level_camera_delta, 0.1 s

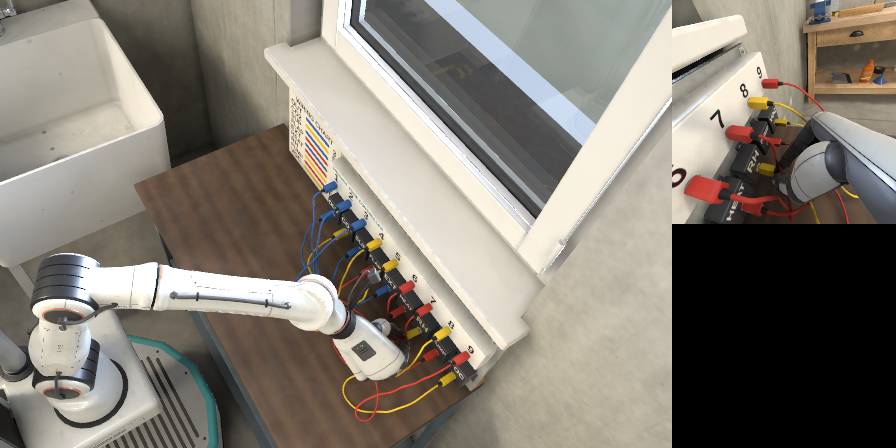R 221 1178 487, 47 75 47, 51 21 -84, 0, tips 20 50 177, 23 76 179, 9 62 97, -14 58 85, -30 58 76. Base. Camera 1248, 5 83 55, 100 -7 0

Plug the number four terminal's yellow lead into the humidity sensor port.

R500499500500500500506t501497500i499513499m500501505r500499508l501497508 B500500500
